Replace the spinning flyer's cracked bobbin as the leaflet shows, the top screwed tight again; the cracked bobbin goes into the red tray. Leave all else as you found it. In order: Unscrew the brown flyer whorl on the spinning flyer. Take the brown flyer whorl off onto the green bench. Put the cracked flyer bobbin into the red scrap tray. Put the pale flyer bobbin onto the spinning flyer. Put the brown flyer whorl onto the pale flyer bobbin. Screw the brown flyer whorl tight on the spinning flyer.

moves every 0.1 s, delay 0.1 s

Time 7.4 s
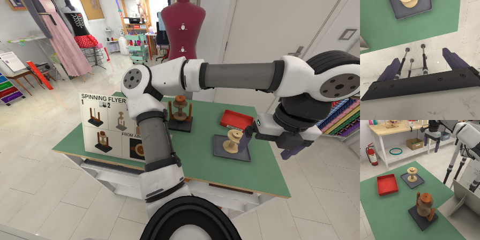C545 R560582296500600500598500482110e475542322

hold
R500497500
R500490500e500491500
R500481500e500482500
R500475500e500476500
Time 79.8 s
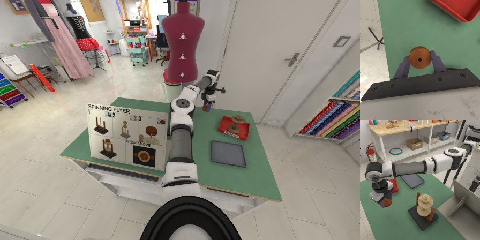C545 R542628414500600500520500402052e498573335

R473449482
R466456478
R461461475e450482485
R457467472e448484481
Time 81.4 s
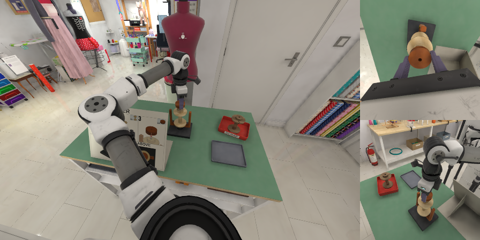C545 R498603384500600500520500402052e446557312

hold
hold
R500501500
R499503500
R499504500
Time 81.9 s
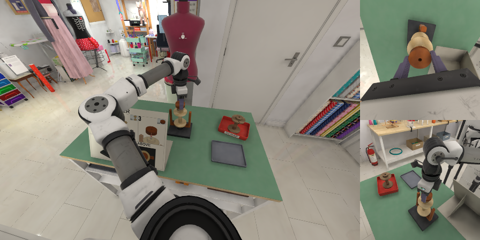C545 R498604384500600500520500402052e446558312

R500505500
R500505500
R500505500
R500504500
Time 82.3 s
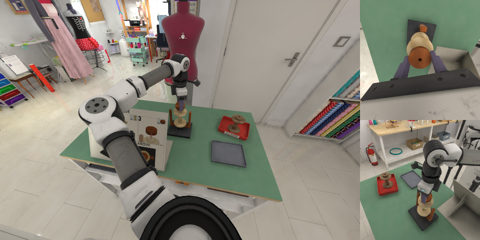C545 R498606384500600500520500402052e446559312

R500504500
hold
hold
hold
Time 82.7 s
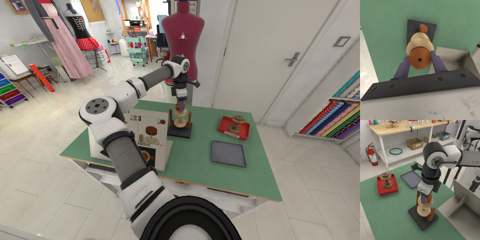C545 R498607384500600500520500402052e446559312

R500501500
R500502500
R500503500
R500502500500504500500
R500501500500524500500
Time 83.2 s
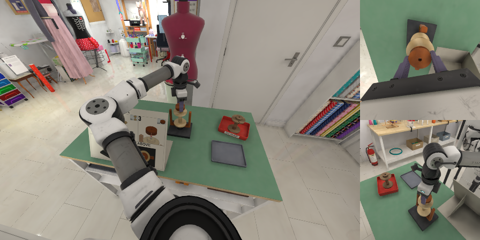C545 R498608384500600500519500402051e446560312

R500501500500546500500
R500501500500559499500
R500501500500561499500e498513502
R500501500500562499500
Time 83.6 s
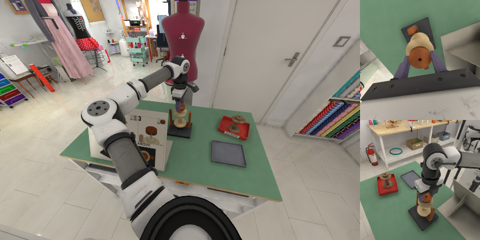C545 R498608384500600500449500414051e445563313

R500501500500562500500
R500501500501562500500
R500501500500561499500
R500501500500562499500
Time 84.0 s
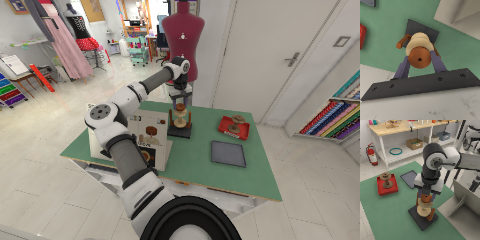C545 R498608384499600500402499482051e445566313

R500501500500562499500
R500501500500562499500
R500501500500561499500e499496498
R500501500500562499500
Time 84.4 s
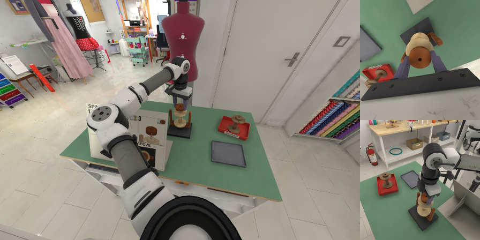C545 R498608384499600500422499563051e446566314

R499501500500562499500
R499501500500562499500
R499501500500561499500
R499501500500561499500
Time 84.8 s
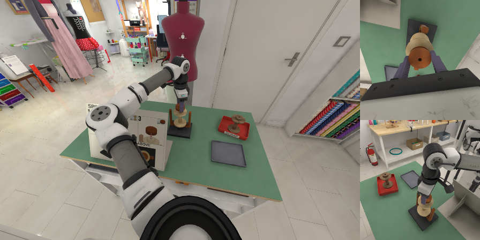C545 R498608384500600501496499600051e445567313

R500501500499562500500e500497499
R499501500500562500500e501493500
R499501500500562500500
R499501500500562500500
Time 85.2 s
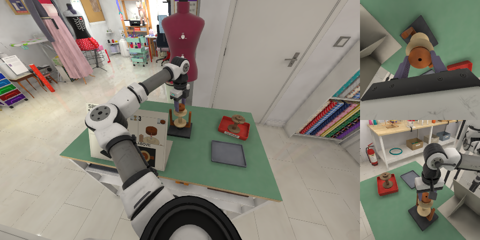C545 R498608384500600500573500568051e445566313

R499501500500562500500
R499501501500561500500
R500501501500557500500
R500501501500538500500
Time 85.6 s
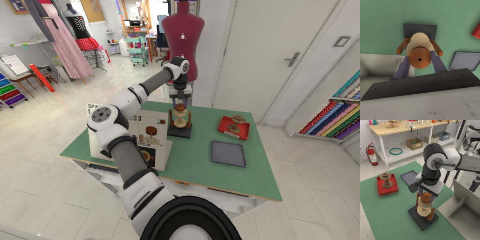C544 R498608384500600500600500491051e445568314

hold
R500501501500503500500
hold
hold
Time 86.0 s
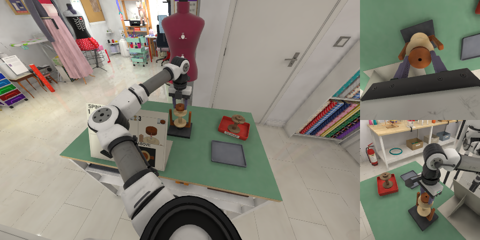C544 R498608384500600500597500476051e445569314

R500501501500500500511
hold
hold
hold
R500500500
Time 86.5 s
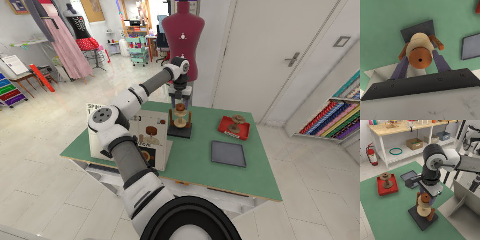C545 R498609384500600500597500476062e445569314

hold
R500499500500487500500
R500500500500464500500
R500500500500446500500
R500500499500439500500
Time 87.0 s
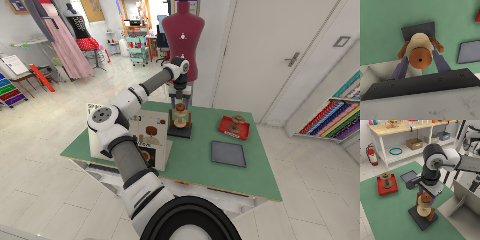C545 R498609384500600500600500507062e445568313

R500499499500438500500
R500499499500438500500
R500499500499438500500
R500500500499438500500
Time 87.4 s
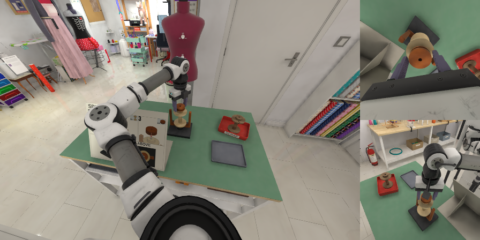C545 R498608384500600500560500580062e445565313

R500500500500439500500
R500500500500439500500
R500500500500438500500
R500500500499438500500
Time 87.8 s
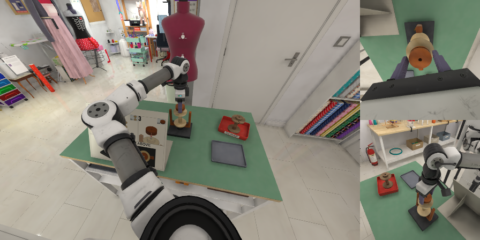C545 R498608384500600500479500598062e445562312

R500499499500438500500
R500499499500438500500
R500499499500438500500
R500500500500439500500
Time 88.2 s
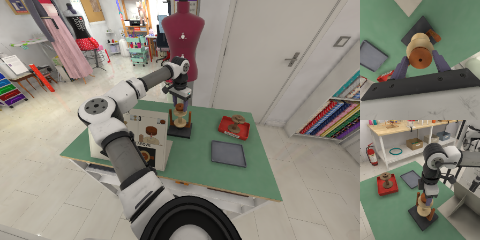C545 R498608384500600500412500547062e446557311

R500500500499439500500
R500500500499439500500
R500500500499438500500
R500499500500438501500
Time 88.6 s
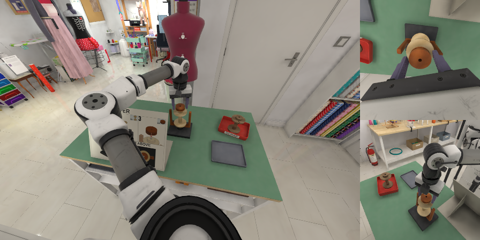C545 R498608384500600500406500465062e447553310

R500499499500438501500e502492498
R501499499500439501500e499502500
R500500500500438500500
R500500500500438500500
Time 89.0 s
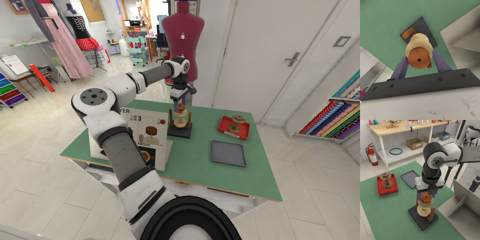C545 R498608383500600500466500406062e447551310

R500500500500451500460
R500500499500474500460
R500500500500492500460
hold
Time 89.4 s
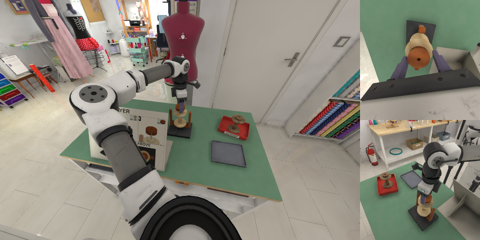C545 R498608383500600500521500402062e448548309

hold
hold
hold
R500500500500501500460
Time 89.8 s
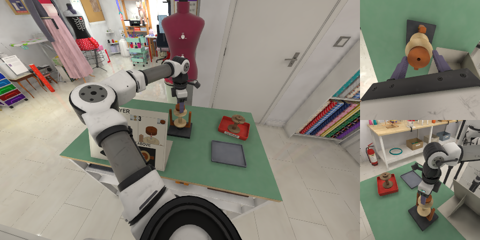C545 R498608384500600501521501402053e448548309

R500500497499501500490
R500500497499500500490
R500500497499513500490
R501500497499536500500
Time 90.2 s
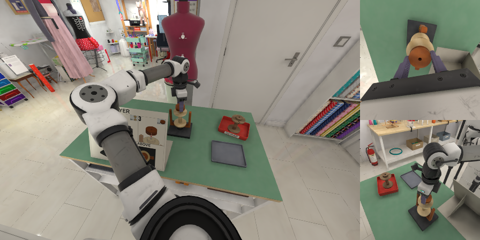C545 R498608384500600501520501402051e448548309

R501500497499554500500
R501500497500561500500
R500500497500563500500
R500500497500563500500e495517503
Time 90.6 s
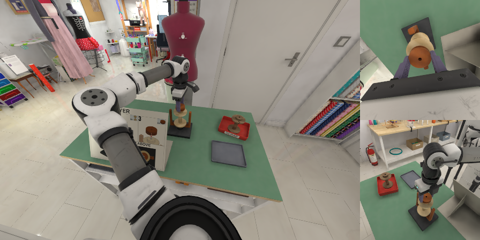C545 R498608384500600501450500413051e447553310

R500500498500563500500
R501500498499562500500
R501500497499562500500
R501500497500563500500
